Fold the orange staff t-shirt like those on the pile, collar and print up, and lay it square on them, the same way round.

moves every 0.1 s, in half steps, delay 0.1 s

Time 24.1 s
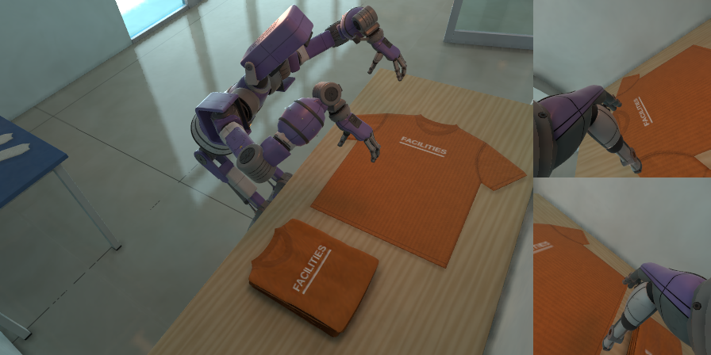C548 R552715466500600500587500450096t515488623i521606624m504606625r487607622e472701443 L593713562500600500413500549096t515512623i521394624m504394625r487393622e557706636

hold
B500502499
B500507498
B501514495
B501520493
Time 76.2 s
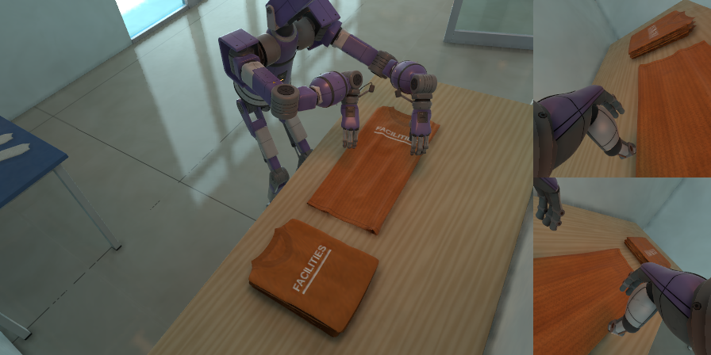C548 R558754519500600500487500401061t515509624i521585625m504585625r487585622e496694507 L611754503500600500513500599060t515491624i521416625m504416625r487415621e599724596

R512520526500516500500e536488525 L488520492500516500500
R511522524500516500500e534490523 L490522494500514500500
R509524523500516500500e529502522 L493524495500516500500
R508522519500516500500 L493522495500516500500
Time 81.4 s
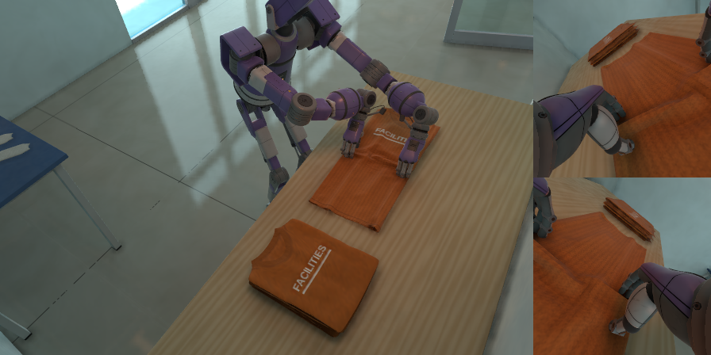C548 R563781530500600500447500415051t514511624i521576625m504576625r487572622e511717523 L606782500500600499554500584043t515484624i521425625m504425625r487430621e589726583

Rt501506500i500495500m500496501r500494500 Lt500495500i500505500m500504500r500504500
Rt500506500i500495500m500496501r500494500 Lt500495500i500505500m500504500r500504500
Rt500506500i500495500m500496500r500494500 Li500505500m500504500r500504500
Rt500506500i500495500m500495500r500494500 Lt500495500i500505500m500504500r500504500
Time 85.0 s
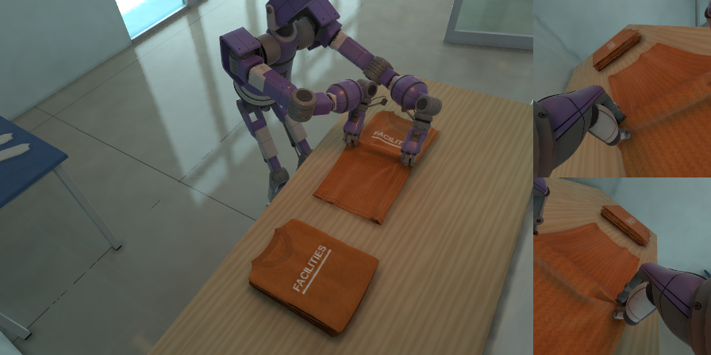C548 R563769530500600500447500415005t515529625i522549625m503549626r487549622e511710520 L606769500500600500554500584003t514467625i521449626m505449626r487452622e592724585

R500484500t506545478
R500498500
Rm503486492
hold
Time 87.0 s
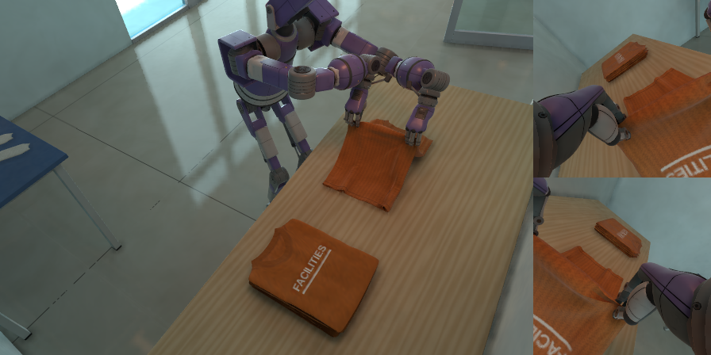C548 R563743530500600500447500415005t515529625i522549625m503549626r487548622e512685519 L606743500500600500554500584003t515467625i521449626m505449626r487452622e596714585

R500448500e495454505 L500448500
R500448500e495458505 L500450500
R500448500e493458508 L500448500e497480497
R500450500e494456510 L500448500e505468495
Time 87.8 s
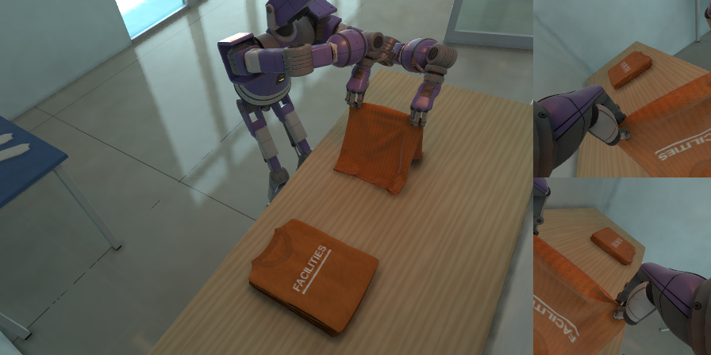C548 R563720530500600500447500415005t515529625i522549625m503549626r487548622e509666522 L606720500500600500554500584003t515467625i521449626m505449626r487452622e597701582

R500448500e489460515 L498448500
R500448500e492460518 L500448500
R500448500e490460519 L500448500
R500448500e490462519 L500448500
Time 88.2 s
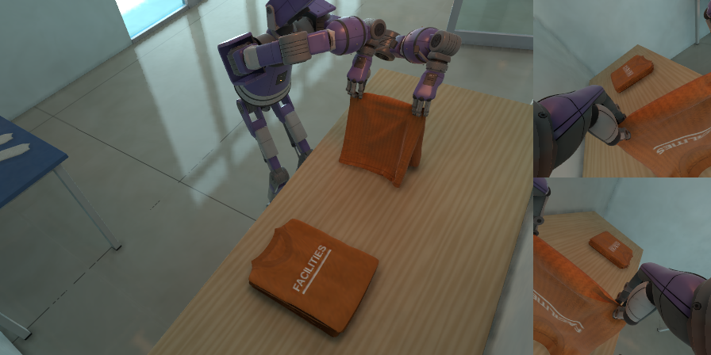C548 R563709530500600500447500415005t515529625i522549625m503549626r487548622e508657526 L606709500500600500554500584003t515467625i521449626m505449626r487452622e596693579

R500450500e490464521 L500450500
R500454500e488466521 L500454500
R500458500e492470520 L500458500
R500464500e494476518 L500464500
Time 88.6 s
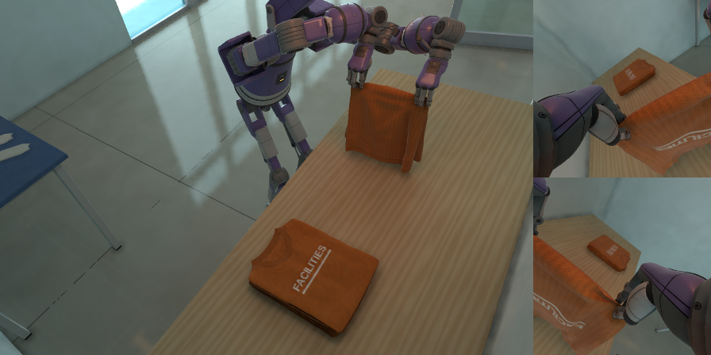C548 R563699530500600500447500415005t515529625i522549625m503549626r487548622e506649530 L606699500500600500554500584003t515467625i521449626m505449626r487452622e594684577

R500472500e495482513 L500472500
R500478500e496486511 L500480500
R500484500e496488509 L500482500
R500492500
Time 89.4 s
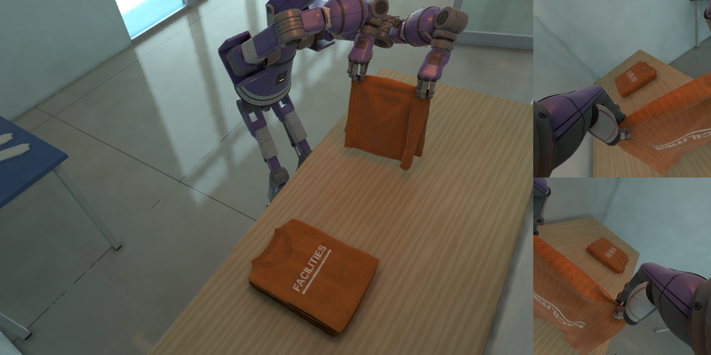C548 R563693530500600500447500415005t515529625i522549625m503549626r487548622e504644534 L606693500500600500554500584003t515467625i521449626m505449626r487452622e591677576

hold
hold
hold
hold
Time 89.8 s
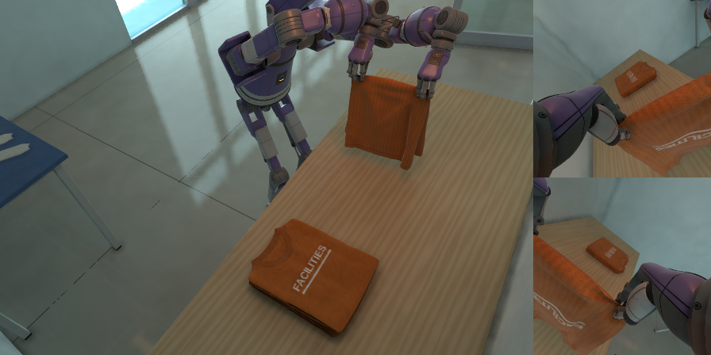C548 R563693530500600500447500415005t515529625i522549625m503549626r487548622e504644534 L606693500500600500554500584003t515467625i521449626m505449626r487452622e591677576

hold
hold
hold
hold
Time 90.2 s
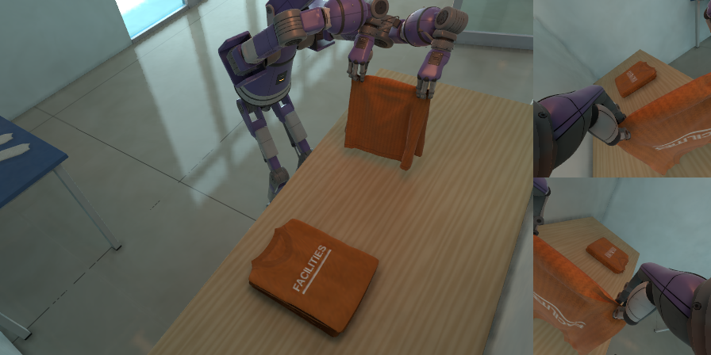C548 R563693530500600500447500415005t515529625i522549625m503549626r487548622e504644534 L606693500500600500554500584003t515467625i521449626m505449626r487452622e591677576

hold
hold
R497500497500498500500 L500498502500496500500
R492500493500494500500 L499498504500494500500
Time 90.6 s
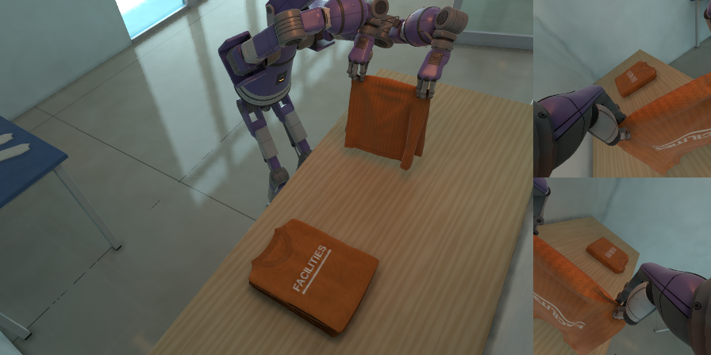C548 R563693530500600500447500415005t515529625i522549625m503549626r487548622e504644534 L606693500500600500554500584003t515467625i521449626m505449626r487452622e591677576

R488498490500492500500 L499500504500490500500
R485498489500488500500e481502478 L497500507500488500500
R484500485500484500500 L496500511500484500500
R482500483500482500500 L494500511500482500500
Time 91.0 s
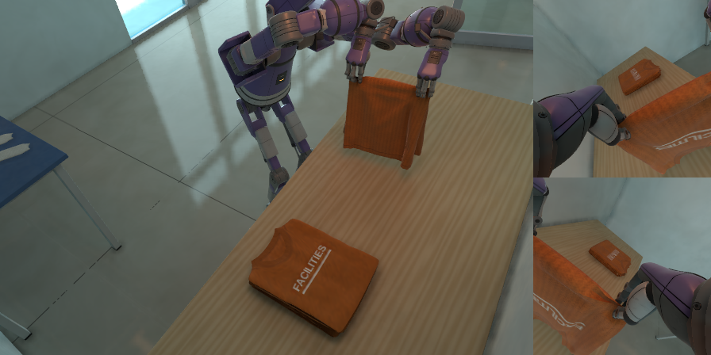C548 R560693528500600500453500412005t515529625i522549625m503549626r487548622e501644531 L606692501500600500547500588003t514467625i521449626m505449626r487452622e594681578

R476498483500480500500 L493500516500480500500
R471498482500476500500 L490500521500478502500
R471500480500474500500 L487500523500474502500
R471500482500476500500 L487500523500474500500
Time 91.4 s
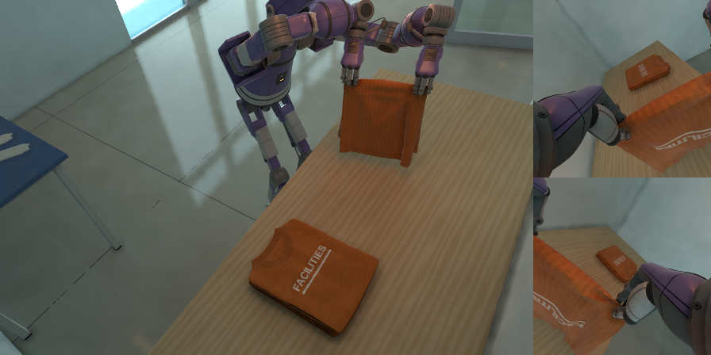C548 R555693524500600500468500405005t516530625i522549625m503549626r487548622e494643525 L604693505500600500532500595003t514467625i522449626m505449626r487452622e599687583

R472500484500476500500 L483500526500476500500
R472500484500476500500 L482500529500476500500
R470500486500476500500 L478500531500476502500
R471498488500476500500 L478500531502476502500
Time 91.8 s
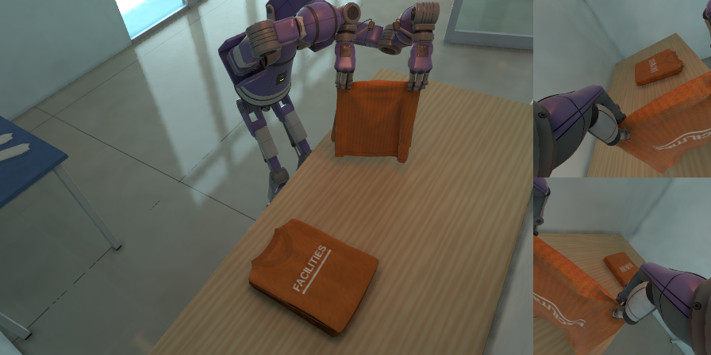C548 R549693520500600500486500401005t517530625i522549625m503549626r488548622e484643519 L601693511500600499514501599003t514467625i522449626m505449626r487452622e603693589

R471498490500476500500 L475500534502476500500
R469500490500476500500 L473500535500476500500
R470500492502476500500 L471500537500476502500e515500530
R470500494502476500500e454516477 L468500540500474502500e518488535
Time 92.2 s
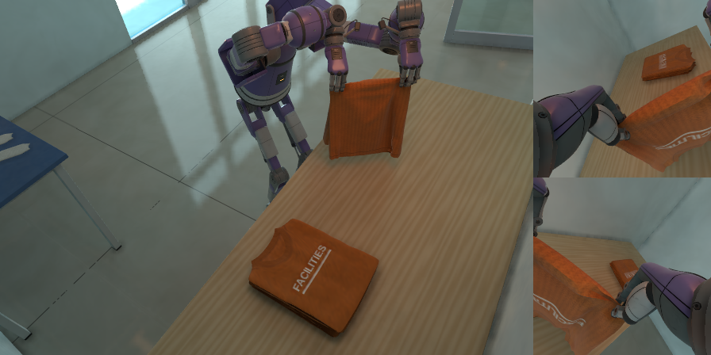C548 R542693518500600500504500400004t518530625i522550625m503548626r488547622e473644514 L595693518500600499496501600003t513467625i522449626m505449626r487452622e605696594

R471500498500476500500 L466500542502474500500e515482533
R469500499500474500500 L464500543502476500500e516476535
R469498501500476500500 L462498543500476502500e514468534
R467500501500476502500 L457498546500476502500e512462534
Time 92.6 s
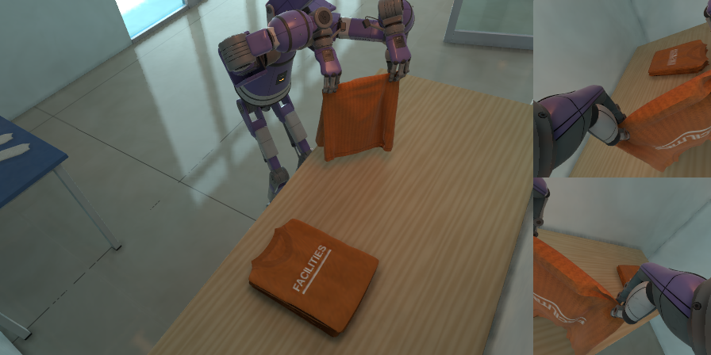C548 R536693517500600500523500403004t519530625i522550625m503548626r488547621e463647510 L588693527501600500477500597003t513467625i522449626m505449626r487452622e609693601

R468498505500474500500 L455498547500476502500e510456535
R469500507500474500500 L455500549500476502500e505450532
R469500507500476500500i496474486 L452500551500474502500e502448528
R469498509500478500500 L451498549500474500500
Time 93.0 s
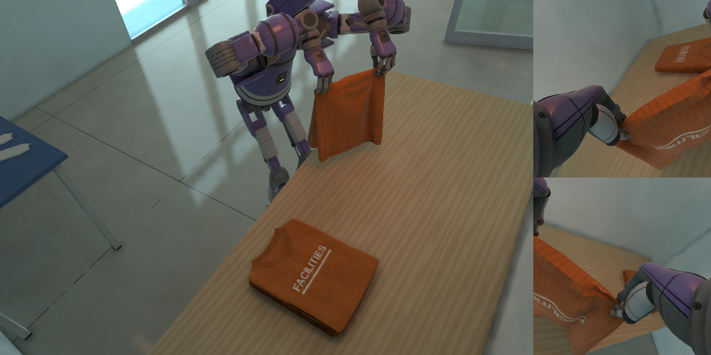C548 R529693518500600500540500409003t520531625i522550626m503548625r488547621e452650508 L578693538500600499460501592003t512467625i522450626m505449626r487451623e611684609

R470500511502478502500 L453500547502478500500
R474500512502480502500 L456500542502480502500e490434521
R480500511500484500500 L463500537500484502500e489424535
R482498510500486500500e480520494 L470498533500486502500e488446521
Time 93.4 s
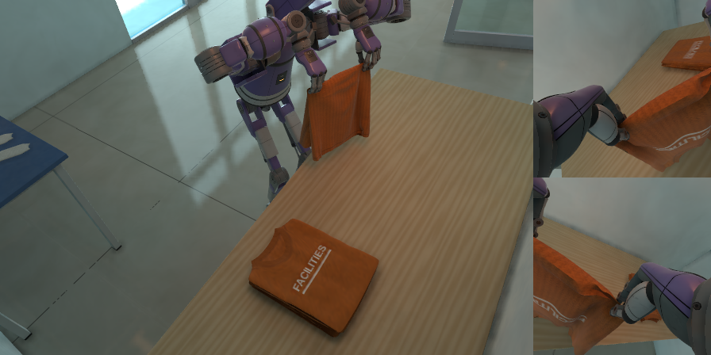C548 R523693520500600500554500416003t521531625i521550626m503547625r488547621e443654507 L568693547501600500445501584003t512467625i522450626m505449626r487451623e610674612

R485498507500490500500e486520493 L476498524500490502500e491466506
R489502505500492500500e492518493 L483498514500492500500e493474504
L492500508e494486501
hold
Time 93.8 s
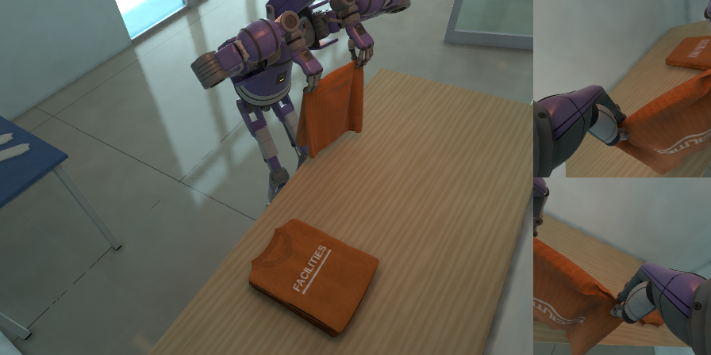C548 R520693522500600500560500420003t521531625i521550626m503547625r488547621e440658506 L564693552500600499440501580003t512467625i522450626m505449626r487451623e608665615

hold
hold
hold
hold
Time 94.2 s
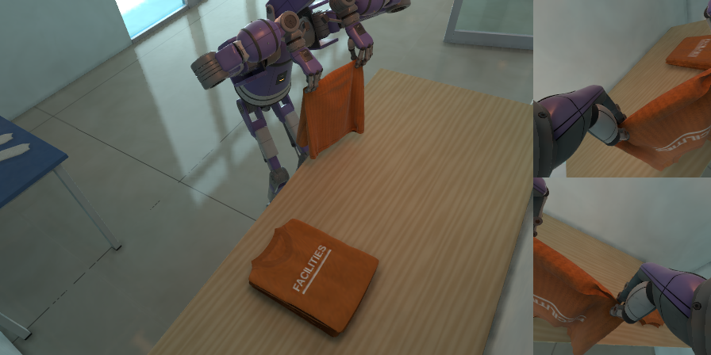C548 R521693522500600500560500420003t521531625i521550626m503547625r488547621e440658506 L564693552500600500440500580003t512467625i522450626m505449626r487451623e608664615

R500498500 B500499500
B500497501
B501495502
B501493502
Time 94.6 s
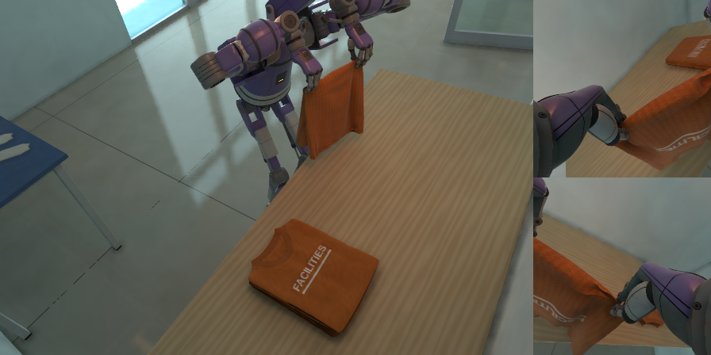C548 R520693522500600500560500420003t521531625i521550626m503547625r488547621e440658505 L563693552500600500440500580003t512467625i522450626m505449626r487451623e608664615

B501491502
B501489503
L498500500500498500500 B501487504
B502485504
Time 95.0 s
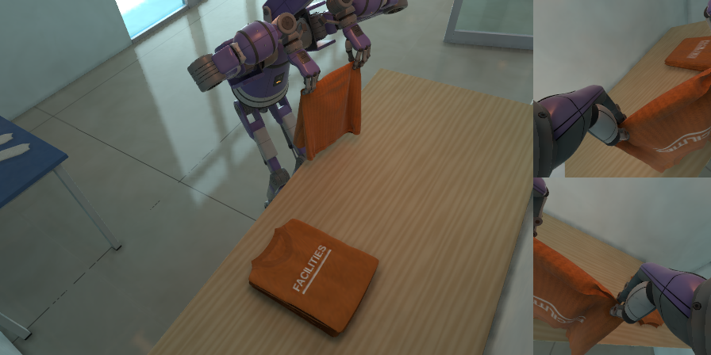C548 R518692519500600500561500421003t521531625i521550626m503547625r488547621e438658503 L561693550500600500439500579003t512467625i522450626m505449626r487451623e605664613

B502483505
B502481505
B502479506
B503477506
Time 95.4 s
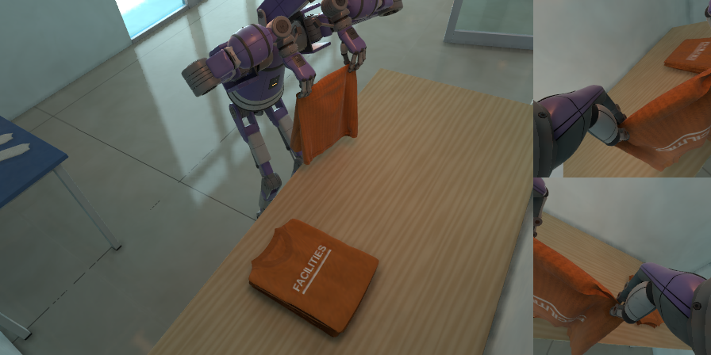C548 R513693514500600500562500422003t521531625i521550626m503547625r488547621e433658495 L555693545500600500437501578003t512467625i522450626m505449626r487451623e598664609

B503476507
B503475507
B503473508
B503471508
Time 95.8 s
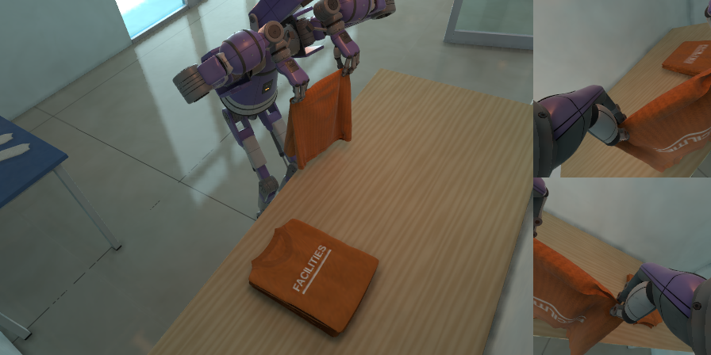C548 R508693508500600500564500423003t521531625i521550626m503547625r488547621e429658489 L549693540500600500436500577003t512467625i522450626m505449626r487451623e592664605

B503469508
B503468509
B504466510
B504466510
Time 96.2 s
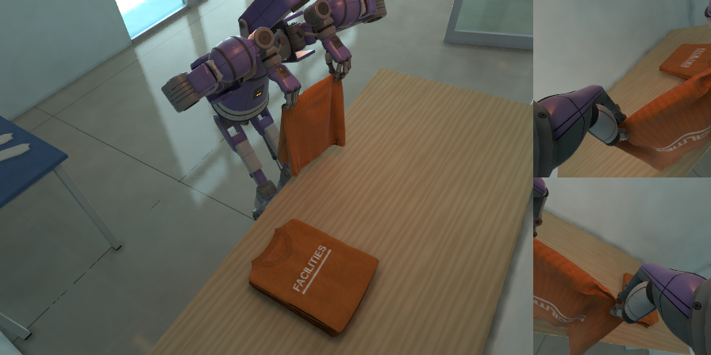C548 R500693500500600500566500425003t522531625i521550626m503547625r488547621e422658479 L541693533500600500434501575003t512467625i522450626m505449626r487451623e582664599

B504464510
B504463510
B505462510
B505462510
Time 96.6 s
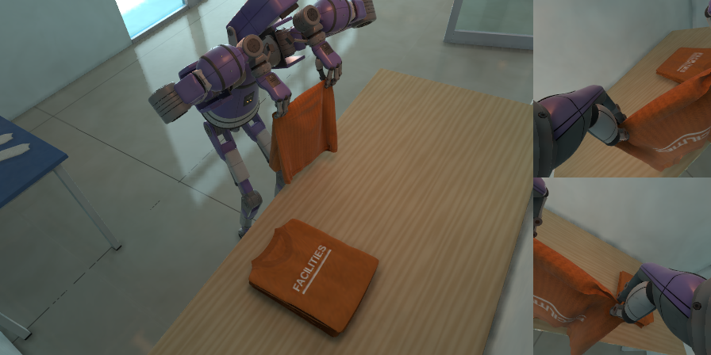C548 R491692489500600500568500427003t522531625i521550626m503547625r488547621e413658464 L531693523500600499431501573003t512467625i522450626m505449626r487451623e568664590

B504462511
B504460512
B505460511
B505460511
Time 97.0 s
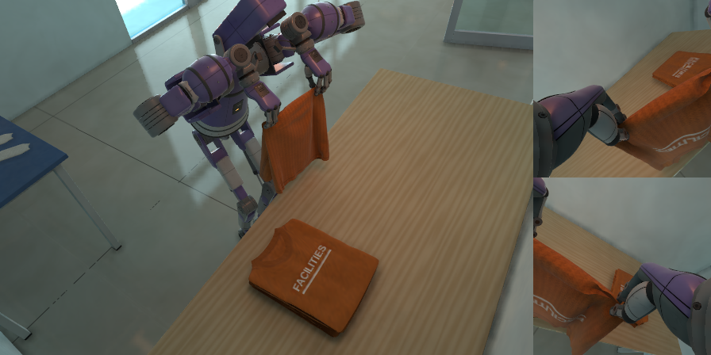C548 R484692479500600500570500429002t522531625i521550626m503546625r488547621e407658454 L522693515500600499429501571003t511467625i522450626m505449626r487451623e559664584

B505460511
B504460511
B504459511
B505458512
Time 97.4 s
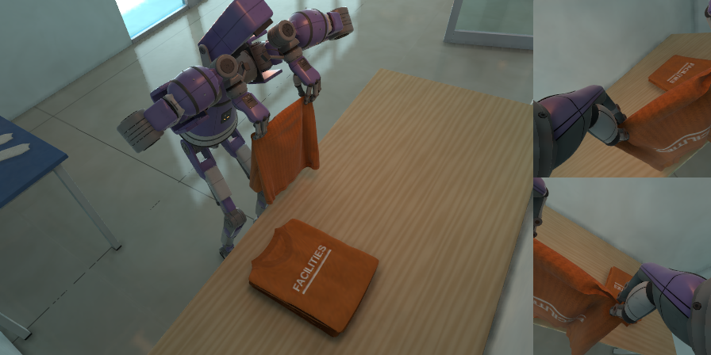C548 R474692466500600500573500432002t522531625i521550626m503546625r488547621e398658435 L511693503500600499427501568003t511467625i521450626m505449627r487451623e544664572

B505460512
B505460511
B505460511
B505460511
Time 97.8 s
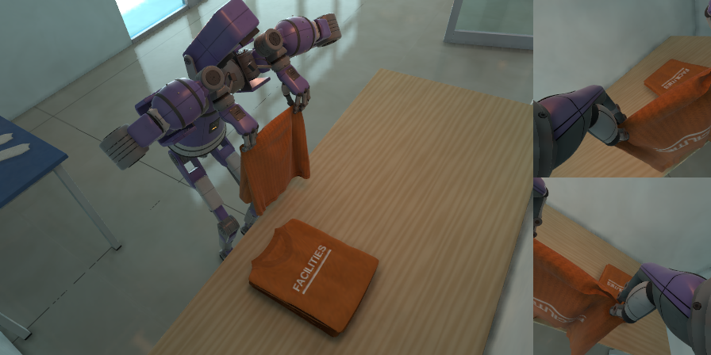C548 R467693455500600500575500434002t522531625i521550626m503546625r488547621e393658424 L503693493500600500425500566003t511467625i521450626m505449627r487451623e536664564

B504460511
B504460511
B504462511
B504463510
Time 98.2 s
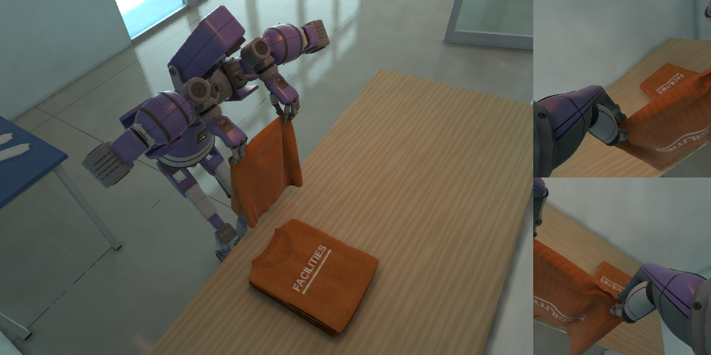C548 R460693443500600500577500436002t522531625i521551626m503546625r488547621e386658410 L494693482500600500423501563003t511467625i521450626m505449627r487451623e524664555

B504464510
B504465510
B504466510
B504467509
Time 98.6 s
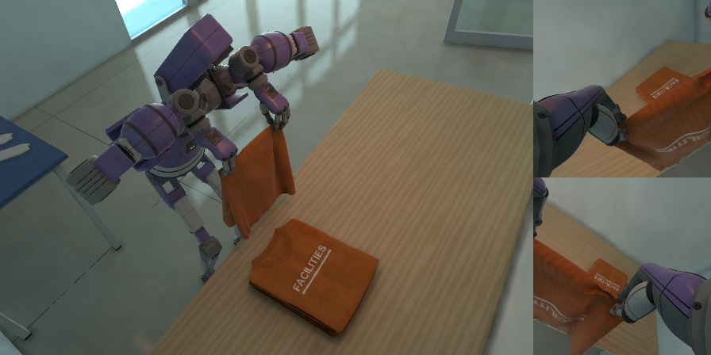C548 R453693431500600500579500439002t523531625i521551626m503546625r488547621e381658396 L487693472500600500421501561003t511467625i521450626m505449627r487451623e514664545

B504468509
B504470508
B503471508
B503473508
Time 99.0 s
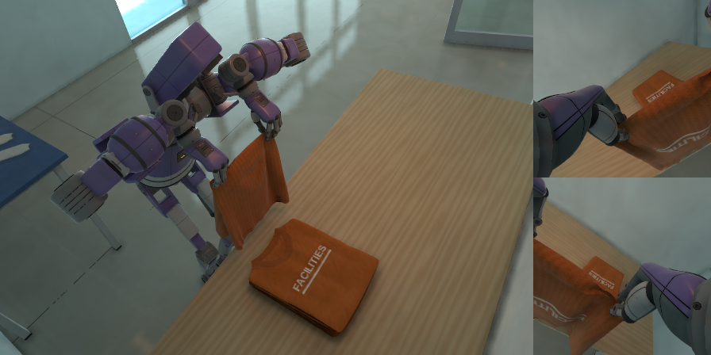C548 R448693422500600500581500441002t523532625i521551626m503546625r488547621e376658384 L481693463500600500419501559003t511467625i521450626m505449627r487451623e506664537

B503475507
B503476506
B502477506
B502479506
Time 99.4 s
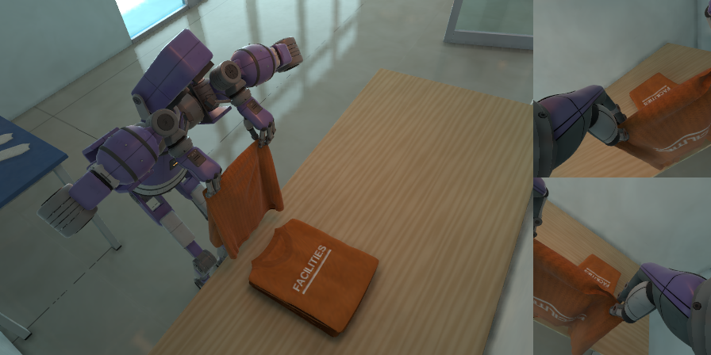C548 R444693414500600500582500442002t523532625i521551626m503546625r488547621e373658374 L476693456500600500418500557003t511467625i521450626m505449627r487451623e500664530

B502482505
B502484505
B502486504
B501487504
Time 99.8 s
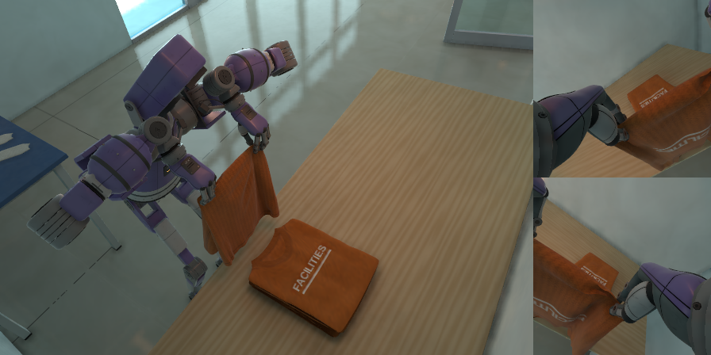C548 R441693408500600500583500444002t523532625i521551626m503546625r488547621e371658367 L472693450500600500417500556003t511467625i521450625m505449627r487451623e495664524

B501489503
B501491502
B501494502
B500496501
